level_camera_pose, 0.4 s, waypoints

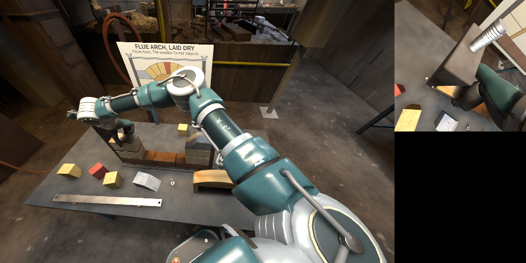R -339 486 377, -2 97 -24, 10 24 97, 53, tips 15 15 124, 24 82 126, 6 82 125, -10 42 56, -22 41 51. Base. Camera 681, 0 75 66, 100 0 0
R415622344498597476510524597053t500500500i500500500m500500500r500500500l500500500 B500500500

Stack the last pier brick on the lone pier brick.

R415623344498597477510524597038t505539489i498478496m499478494r500501499l500501500
